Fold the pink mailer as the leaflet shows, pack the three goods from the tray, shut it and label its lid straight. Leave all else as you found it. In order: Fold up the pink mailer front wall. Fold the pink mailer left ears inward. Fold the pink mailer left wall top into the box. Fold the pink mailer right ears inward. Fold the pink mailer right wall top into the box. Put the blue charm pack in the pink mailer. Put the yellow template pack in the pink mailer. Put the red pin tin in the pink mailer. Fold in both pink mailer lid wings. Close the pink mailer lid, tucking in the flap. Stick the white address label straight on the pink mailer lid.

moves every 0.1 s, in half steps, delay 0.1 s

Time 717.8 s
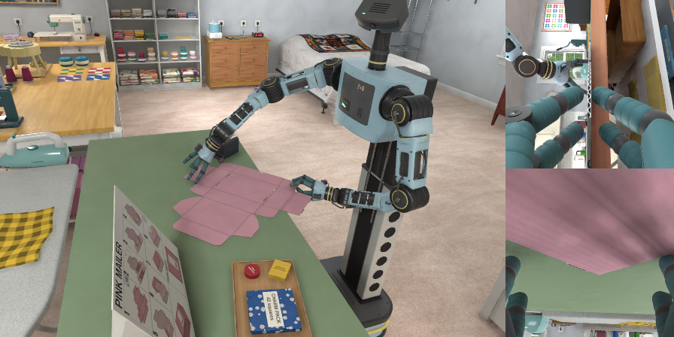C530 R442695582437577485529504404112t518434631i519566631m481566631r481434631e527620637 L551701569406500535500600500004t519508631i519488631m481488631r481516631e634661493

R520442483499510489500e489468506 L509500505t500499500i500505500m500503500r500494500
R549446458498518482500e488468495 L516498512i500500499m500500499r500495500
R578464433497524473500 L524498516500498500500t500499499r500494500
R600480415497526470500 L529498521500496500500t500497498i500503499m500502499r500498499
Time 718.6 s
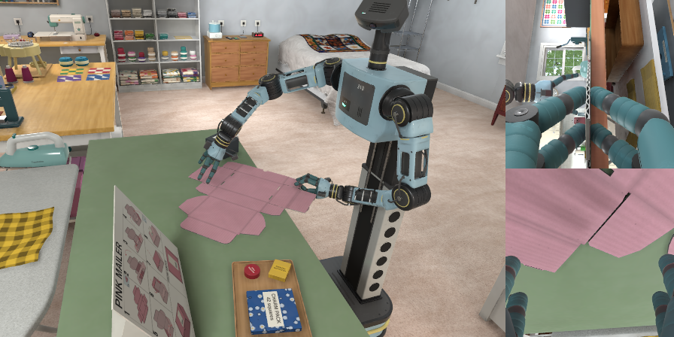C530 R460686566453588494509498400112t518434631i519566631m481566631r481434631e525616632 L557701573405500532500600500000t519505631i519492631m481492630r481506630e638661497

R615498404498528466500e500506422 L546498536500494500500t500475484
R614496403497528468500 L546498536500494500500r500468476
R612496405497528468500 L544500532500494500500
R611500406497528468500 L543500530500494500500
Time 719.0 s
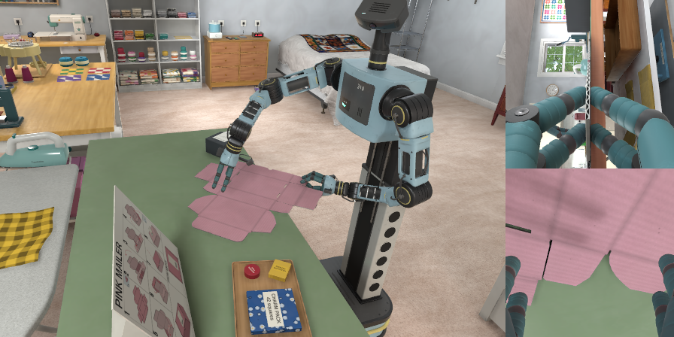C530 R479686551469595499492496400112t518434631i519566631m481566631r481434631e524617621 L563701579404500528500600500000t519505631i519492631m481493630r481505630e641661503

R606508412497528468500 L537500528500494500500
R599516417497526470500 L532498524
R593526423497524473500 L524500519500496500500
R588534426497524473500 L518500513
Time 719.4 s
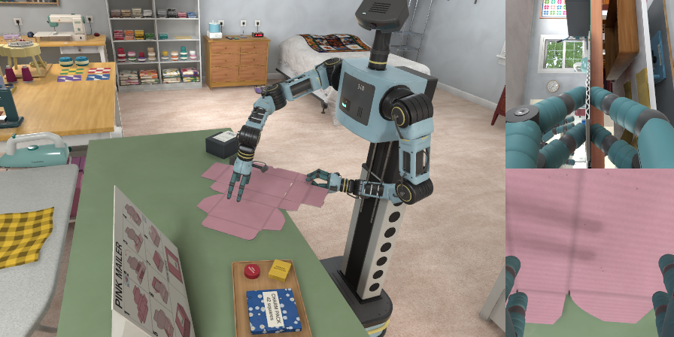C530 R496687536486599501476497403112t518434631i519566631m481566631r481434631e527620607 L569701583403500525500600500000t519505631i519492631m481493630r481505630e644661508

R573532439497520479500 L513500509
R550522462
R526510483498506493500
hold
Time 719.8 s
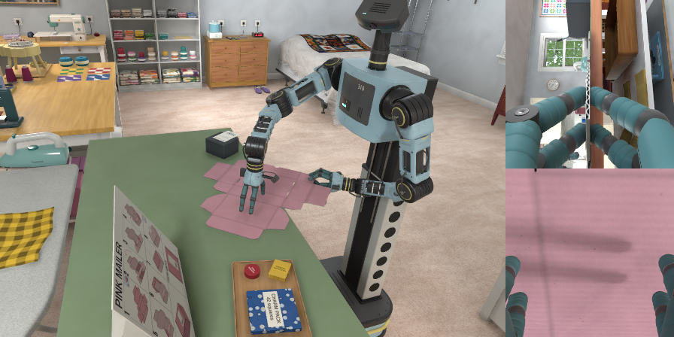C530 R508692526499600501465500406112t518434631i519566631m481566631r481434631e533623597 L572701585403500524500600500000t519505631i519492631m481493630r481505630e645661510

R503500500
hold
hold
R500510503 L501492501507500498500
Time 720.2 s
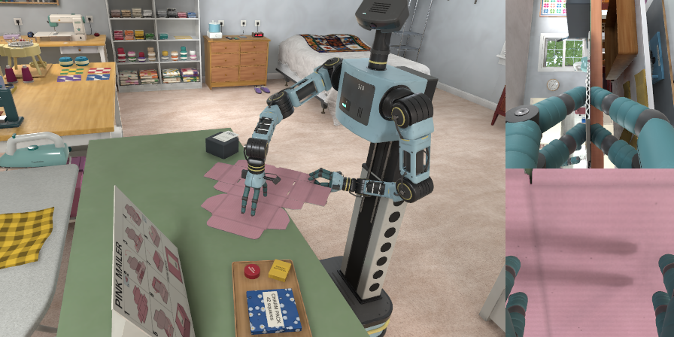C530 R509693525500600500464500407112t518434631i519566631m481566631r481434631e533624596 L572701585403500524500600500000t519505631i519492631m481493630r481505630e645661510

R499522504 L501484501515500495500e499500489
R499532504500502500500 L500470500528500490500e506498481
R497532503 L500460497537500485500e511496475
R500524503 L500454497542500484500e514494472
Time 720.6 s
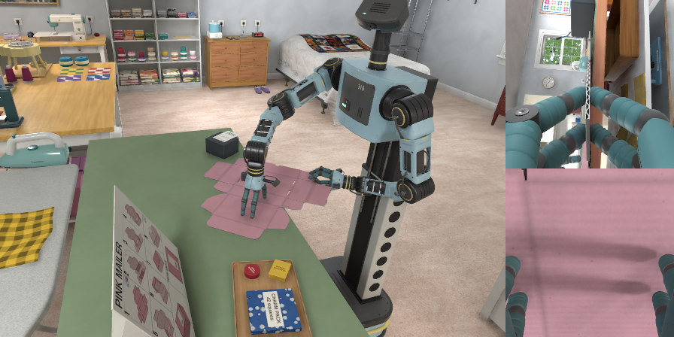C530 R509696525500600500464500407112t518434631i519566631m481566631r481434631e534625596 L572698585403501524504600509000t519505631i519492631m481493630r481505630e645661508

L500454494542498484500
Rr500501500 L498450490546500482500
Ri500499500 L496444486554500479500
L495440482558500477500
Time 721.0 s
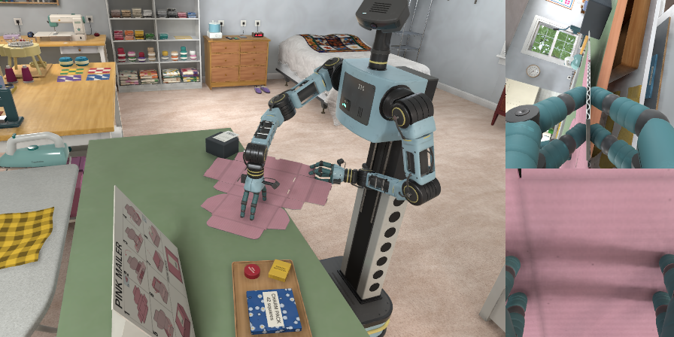C530 R509698526500600500463500407112t518434631i519567631m481567631r481433631e535625595 L571690584403506525515592536000t519505631i519493631m481493630r481505630e648659502

Rt500500501r500501500 L493438478561498477500
L491440474562498475500
Rm500499500 L490442469562498475500
Rt500501500 L487444467562498475500e504486453
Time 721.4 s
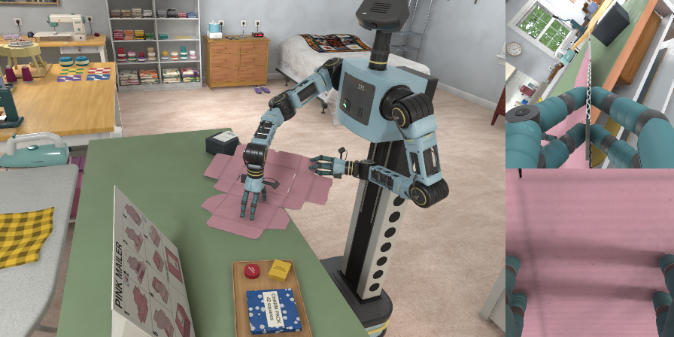C530 R509698526500600500463501407112t518434631i519567631m481567631r481433631e535625595 L570681581404510528525575561000t519505631i519493631m481492630r481505630e651658498

Rr500502500 L485446463562498475500
Ri500498500 L485450460564498477500
Rm500498501 L485454457564498477500
L482456454562498475500i500535473r500469477
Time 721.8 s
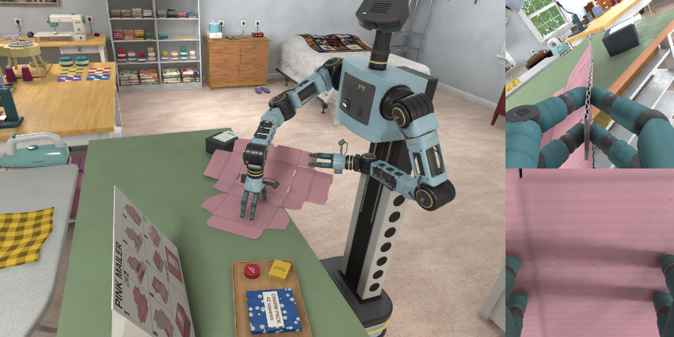C530 R509698526501600501463501407112t518434631i519567631m481567631r481434630e535625595 L568673575406513531534546582000t519505631i519493631m481492631r481505630e652655490

Rr500501501 L482458451562498475500
Ri500498501 L480462450562498475500
L480466450562498475500
Rr500502501 L480470447562498475500
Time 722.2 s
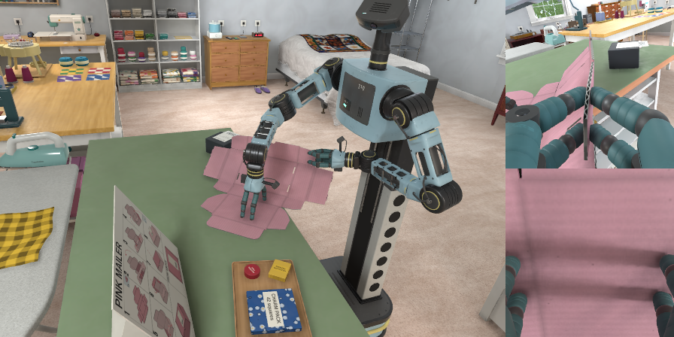C530 R509698526501600501463501407112t518434631i519567630m481567631r481433630e535625595 L565666568408514536538511592000t519505631i519493631m481492631r481505630e652651482

Rm500498501 L479474446562498475500
Ri500498501r500502501 L479478446561498474500
L479482446561498474500
Rt501501500i500497502r500503502 L478484443561498474500
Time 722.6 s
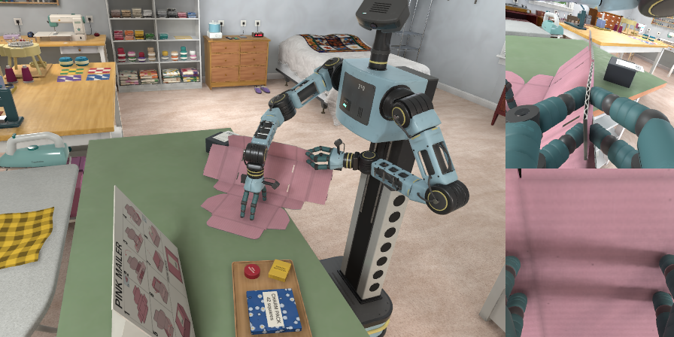C530 R509698526500600500463501407112t518434631i519566631m481566631r481433631e535625595 L562661560410513541537474589000t519505631i519493631m481492631r481505630e651646473

L478488443562498475500
Rm500498501 L478494443561498474500
L479498446561498474500
Rt500502501m500498501 L479502446561498474500
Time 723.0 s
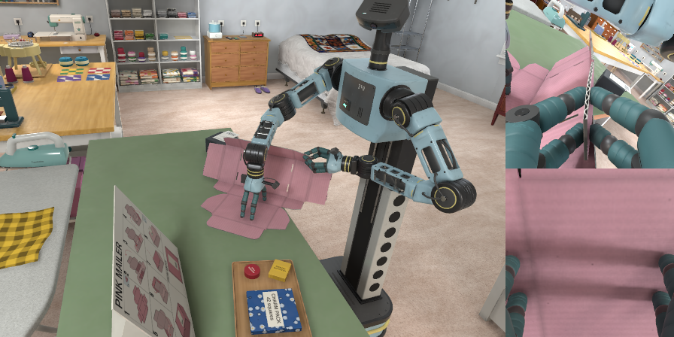C530 R509698526500600500463500407112t519434631i519566631m481566631r481433631e535625595 L558659551411511545531441575000t519505631i519493631m481492631r481505630e650640465

L479504446561498474500
L479508446561500474500
L479510446561500474500
Rr500504501 L480514447561500474500
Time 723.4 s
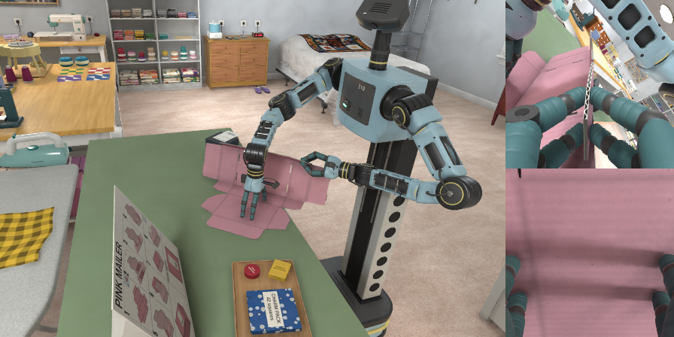C530 R509698526500600500463500407112t519434631i519566631m481566631r481433631e535625595 L554660541413506548519414546000t519505631i519493631m481492631r481505630e648633458

L482516451561500474500
L484516458555500477500
Ri500497500 L487514467546500479500
L492510479532500485500i500536473m500535474r500470478
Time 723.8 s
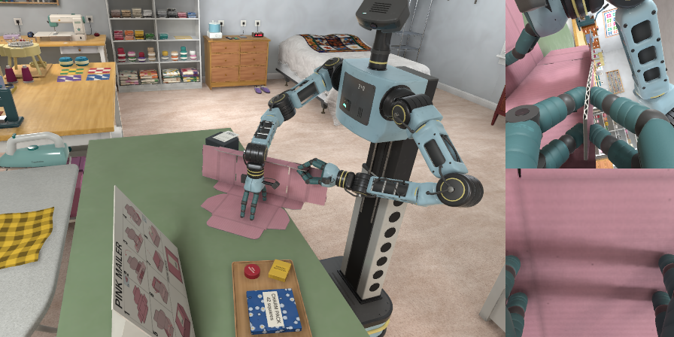C530 R509698526500600500463500407112t519434631i519566631m481566631r481434631e535625595 L552662534413502549509403520000t519505631i519493631m481492631r481505630e646630455

Rt499502501
hold
hold
Rt500502501r500504501
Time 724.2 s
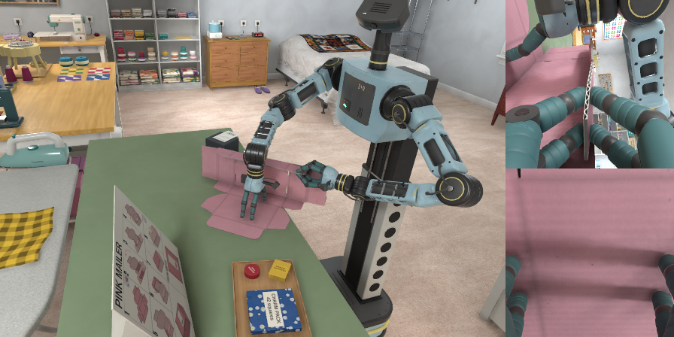C530 R509698526500600500463500407112t518434631i519566631m481566631r481434631e535625595 L551662532413501549505401510000t519505631i519493631m481492631r481505630e645629454

Rm500497500
R498480493
R490434478i500498502e492466485
R485388465i500499501m500499500e486444474
R482358463t500499500i500501500m500502500r500499500e485430468
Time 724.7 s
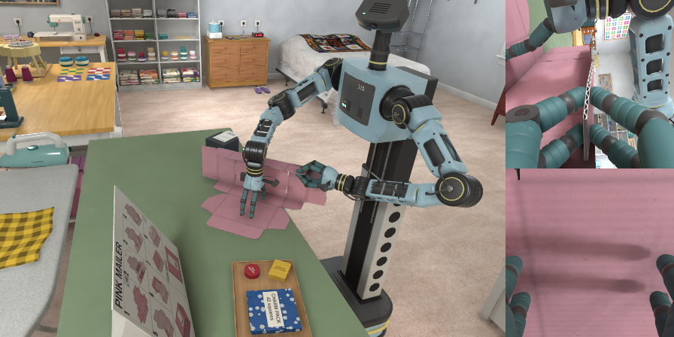C530 R508693523500600500463500407112t518435632i519564632m481564631r481437632e534624594 L551663532413501549504401510000t519505631i519493631m481493630r481505630e645629454

R481346470t500499499i500502499r500497499e487426472
R479342481e487424478
R479346500499494501500
R480354520499480501500r500499500
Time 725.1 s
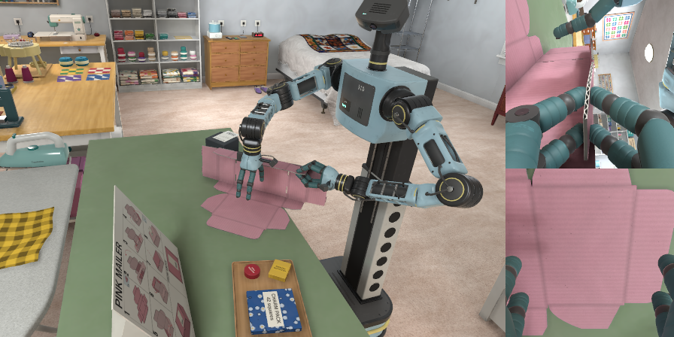C530 R504668518500600500463500407112t518435631i519566631m481566631r481435631e532613591 L551662532413501549505401510000t519505631i519493631m481492630r481505630e645629454

R488380540499460504500
R497420557497440506500
R506456565498426509500
R512482570498418509500
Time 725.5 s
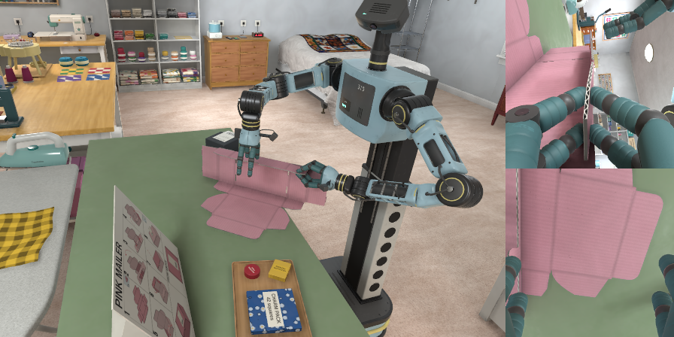C530 R502650524498600498485498401112t518434631i519566631m481566631r481434631e527604596 L551662532413501549505401510000t519505631i519493631m481492630r481505630e645629454

R515496570498414509500
R518502570498414509500e482508589
R518504570498414509500e486504587
R520506571498414509500e491502588
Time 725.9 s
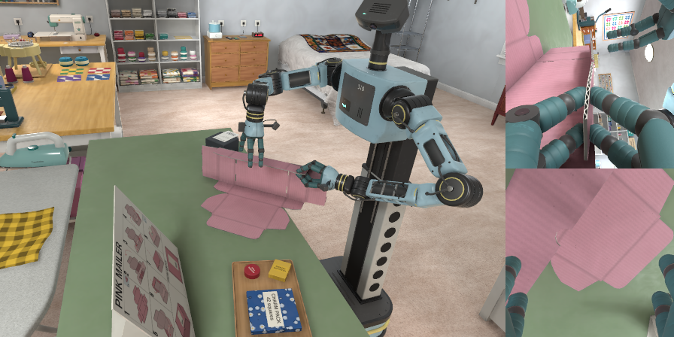C530 R505649536493600494537497407112t518434631i519566631m481566631r481434631e522606614 L551662532413501549504401510000t519505631i519493631m481492630r481505630e645628454

R518506573499412507500
R518506570499412507500
R518504570498414509500
R517504568498414509500
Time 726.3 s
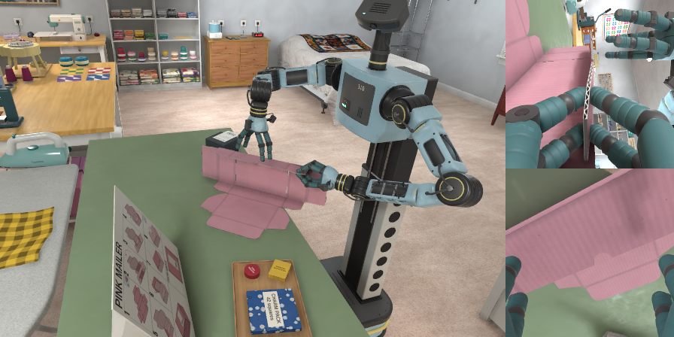C530 R507650545492599489573498431112t518434631i519566631m481566631r481434631e522606624 L551662532413501549505401510000t519505631i519493631m481492630r481505630e645628454

R515504559497428506500
R509502538 Lt500476485i500536472m500536473r500470479
R507502519500478500500
hold
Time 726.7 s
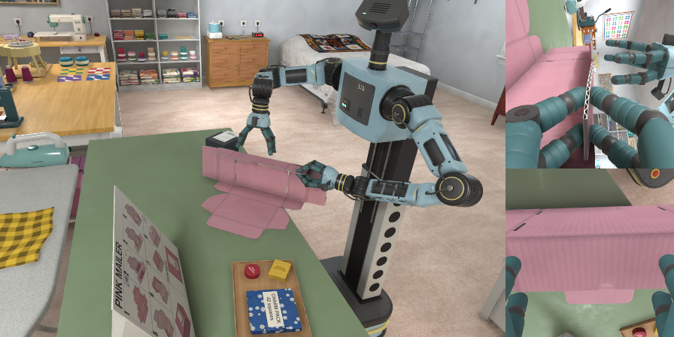C530 R509650554494599485592500462112t518434631i519566631m481566631r481434631e523607636 L551662533413501549505401510000t519505631i519493631m481493630r481505630e645628454

hold
hold
R500520503
R500538503503502500500
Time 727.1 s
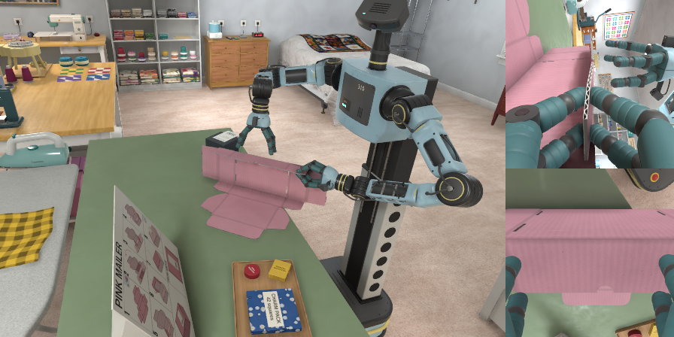C530 R509650554494599485593500464112t518434631i519566631m481566631r481434631e523607637 L551662532413501549504401510000t519505631i519493631m481493630r481505630e645628454

R500548503
R502546504
R500540503
R502534504
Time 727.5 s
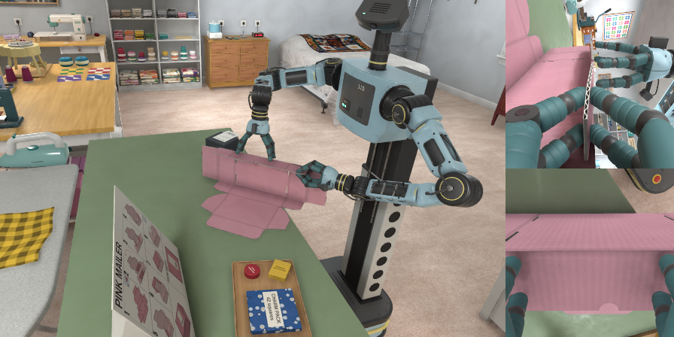C530 R509658554494599487593500463112t518434631i519566631m481566631r481434631e524610637 L551662532413501549504401510000t519505631i519493631m481493630r481505630e645628454

R501524501
hold
R501518501i500499501
hold
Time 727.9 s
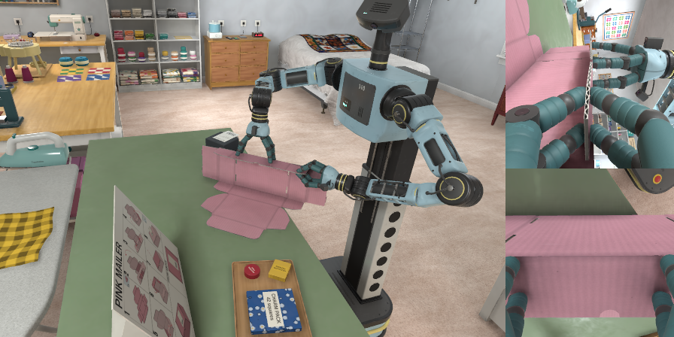C530 R509659554494599487593500463112t518433630i519567630m481566631r481434631e524610637 L551662533413501549504401510000t519505631i519493631m481493630r481505630e645628454

Rt501501501
Ri500498501
Rr500501500 Lt500483490i500527482m500526483r500478486
Rt501501501 Lt500507503i500507498m500506499r500500501
Lt500549504i500458505m500457505r500547505
Lt500577491i500430494m500429494r500575493
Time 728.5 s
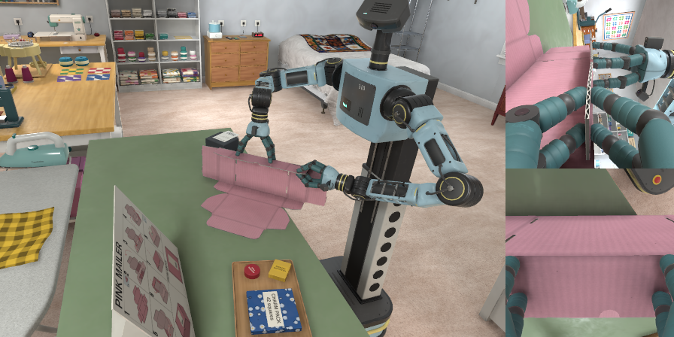C530 R509659554495599487593500463112t518433631i519567631m481566631r481433631e524610637 L551663532413501549504401510001t519509632i519492631m481492631r481508631e645629454

Rt501502501i500498501 Lt500571483i500424486m500424486r500579481
Lt500540482i500450482m500450482r500552477
Lt500518487i500470481m500471481r500526482
Lt500509492
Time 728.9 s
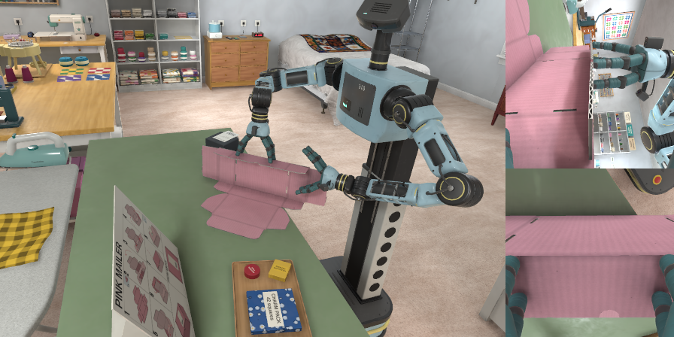C530 R509659554495599487593500463112t519433631i519567631m481566631r481434631e524610637 L551662533413501549504401510111t519587620i519417623m481416622r481587619e645629454

Rt501503501i500497502m500501500r500502501
L505510497501506499500t500503497
L521528492505518497500
L530548487508528494500m500499499
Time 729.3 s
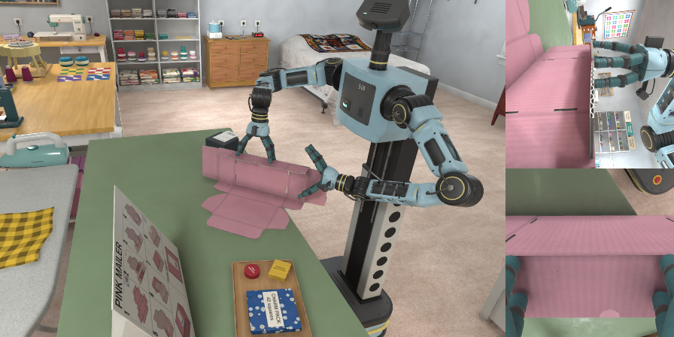C530 R509659554495599487593500463112t519434631i519567631m481566631r481434631e524610637 L552663532414501551504401509111t519594613i519408615m481406614r481592615e644628454

L536564484509534492500
L530576487509532492500
Ri500496501m500500499 L515586492
Rt500503501 L490576505
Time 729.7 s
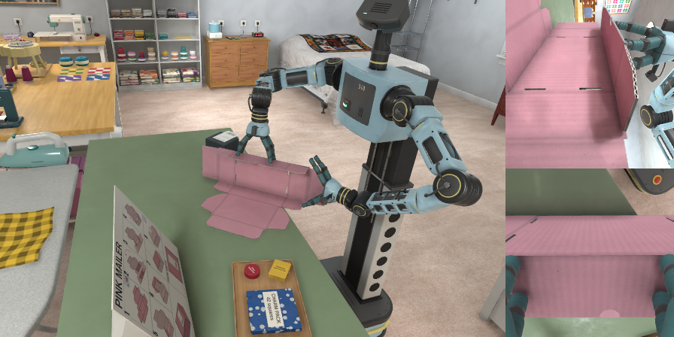C530 R509659554495599487593500463112t519434631i519567631m481566631r481434631e524610637 L557673530423501564502400504111t519595613i519408615m481406613r481592615e641625451

L464550516
Ri500496502 L456524519
Ri500495502 L465510515
hold
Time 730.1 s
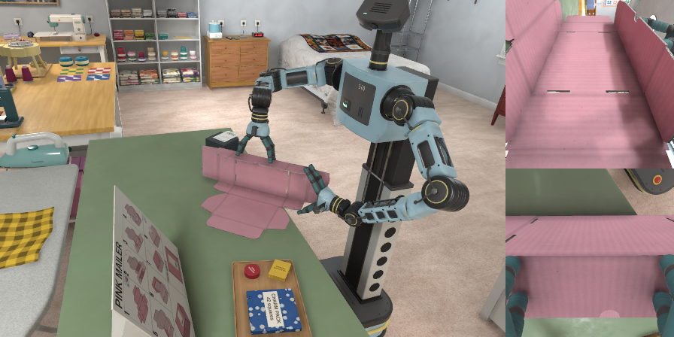C530 R509659554495599487593500463112t518434631i519567631m481566630r481434631e524610637 L553681532426500567502400502111t519595613i519408615m481406613r481592615e636632454

Rm500500501 Li500497498
Li500497497
hold
Rr500501501
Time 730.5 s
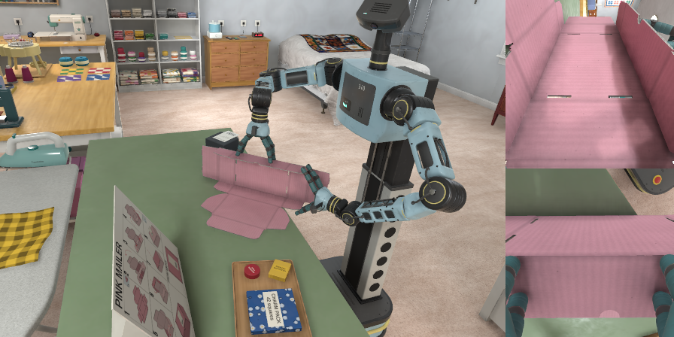C530 R509659554495599487593500463112t518434631i519567631m481566631r481434631e524610637 L551682533425501567501400503111t519595613i519405612m481406613r481592615e635633455

Ri500494502 Li500501500
Rm500499500 L499500501
L496500502
Ri500494503
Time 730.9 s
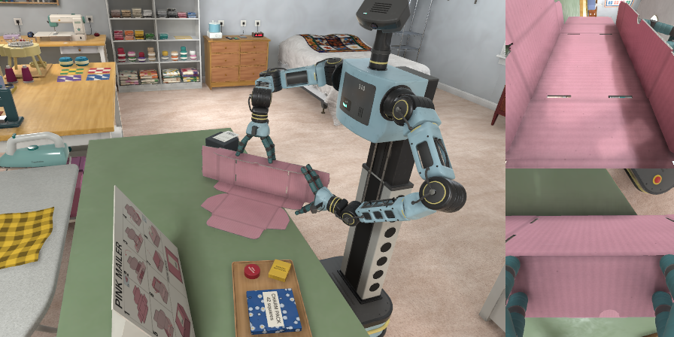C530 R509659554495599487593500463112t518433631i519567630m481566631r481434631e524610637 L551682533425501567501400503111t519595613i519408615m481406613r481592615e635633455

hold
Rt501504502 Li500496496
L499500501i500495496
Rr500502500 Lt500499500i500494495
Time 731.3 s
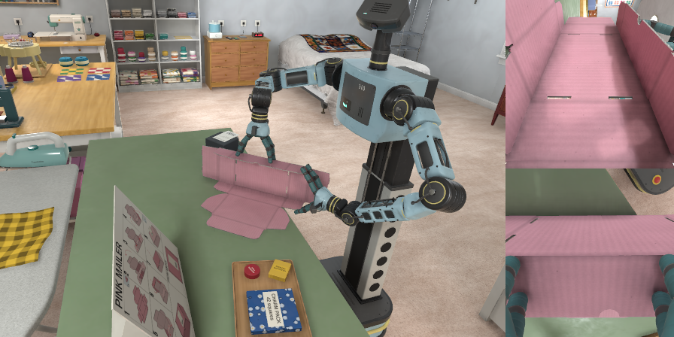C530 R509659554495599487593500463112t519433631i519567631m481566631r481434631e524610637 L551682533425501567501400503111t519595613i519407614m481406613r481592615e635633455

Ri500494502 Li500496497
Li500501501
Rt501504501i500493502 Lt500499501i500506505m500504503r500499501
Lt500492507i500513511m500510509r500490508
